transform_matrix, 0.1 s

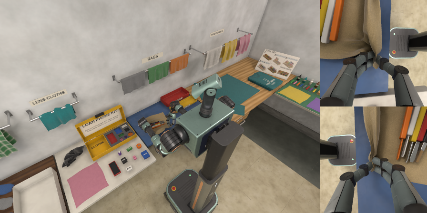R 492 -104 809, -10 33 -94, 100 2 -10, 0, tips 0 -9 147, 12 5 147, -12 7 148. L 489 100 807, -12 -32 -94, -99 5 11, 0, tips 0 11 146, 12 -4 147, -12 -5 148. Base. Camera -324 583 2072, 59 -42 -69, -60 -80 -3
right matrix: 0.013 0.995 -0.099 0.492 0.945 0.020 0.326 -0.104 0.326 -0.097 -0.940 0.809; gripper: 0.000; thumb: 0.000 -0.009 0.147; index: 0.012 0.005 0.147; middle: -0.012 0.007 0.148
left matrix: -0.016 -0.993 -0.119 0.489 -0.945 0.053 -0.322 0.100 0.326 0.107 -0.939 0.807; gripper: 0.000; thumb: 0.000 0.011 0.146; index: 0.012 -0.004 0.147; middle: -0.012 -0.005 0.148
base: 0.000 0.000 0.000

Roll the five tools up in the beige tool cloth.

right matrix: 0.013 0.995 -0.099 0.490 0.945 0.020 0.326 -0.103 0.326 -0.098 -0.940 0.808; thumb: 0.000 0.011 0.137; index: 0.012 -0.009 0.141; middle: -0.012 -0.010 0.140
left matrix: -0.011 -0.991 -0.132 0.479 -0.942 0.055 -0.332 0.099 0.336 0.121 -0.934 0.806; thumb: 0.000 -0.008 0.137; index: 0.012 0.009 0.141; middle: -0.012 0.010 0.140
